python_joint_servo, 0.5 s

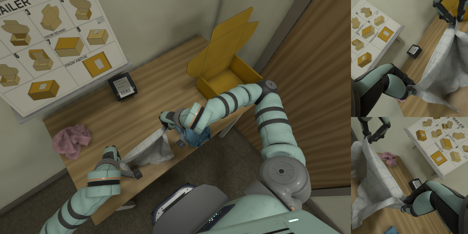R joints 62 59 -47 136 87 -107 99, 409 -125 251, -1 0 -100, 95 30 0, 0, tips 13 30 105, 18 41 105, 4 43 107. L joints 55 39 -37 133 93 -135 109, 412 90 252, -1 1 -100, -97 26 1, 0, tips 10 -33 104, 18 -40 105, 3 -42 105. Torso joints 277. Base. Camera 196 24 897, 32 -28 -91, -60 -80 3
right.servo_j([1.075, 1.028, -0.818, 2.380, 1.523, -1.870, 1.732])
right.gripper.move(0.000)
right.move_thumb(0.013, 0.030, 0.105)
right.move_index(0.018, 0.041, 0.105)
right.move_middle(0.004, 0.043, 0.107)
left.servo_j([0.957, 0.688, -0.653, 2.319, 1.619, -2.355, 1.910])
left.gripper.move(0.000)
left.move_thumb(0.010, -0.033, 0.104)
left.move_index(0.018, -0.040, 0.105)
left.move_middle(0.003, -0.042, 0.105)
torso.move(0.277)
base.move(0.000, 0.000, 0.000)

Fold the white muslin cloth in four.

right.servo_j([0.983, 0.967, -0.837, 2.268, 1.357, -1.784, 1.612])
right.move_thumb(0.019, 0.071, 0.079)
right.move_index(0.014, 0.014, 0.088)
right.move_middle(0.005, 0.027, 0.097)
left.servo_j([0.844, 0.611, -0.635, 2.208, 1.374, -2.229, 1.693])
left.move_thumb(0.018, -0.071, 0.080)
left.move_index(0.014, -0.015, 0.088)
left.move_middle(0.004, -0.029, 0.097)
torso.move(0.276)
